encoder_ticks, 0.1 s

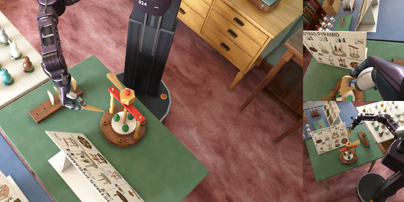R joints 74 41 -81 74 93 -58 86, 600 -113 293, -11 83 -55, 62 -38 -69, 0, tips 12 33 105, 20 43 106, 5 45 106, -8 35 47, -18 35 43. Torso joints 811. Base. Camera 1077 160 1284, -51 -2 -86, -27 95 14
2895,2511,1128,2890,3110,1392,3028,0,12,33,105,20,43,106,5,45,106,-8,35,47,-18,35,43,811,0,0,2048

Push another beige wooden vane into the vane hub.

2838,2541,1187,2901,3213,1414,2958,0,14,43,102,19,37,104,5,40,103,-8,35,47,-18,34,43,811,0,0,2048
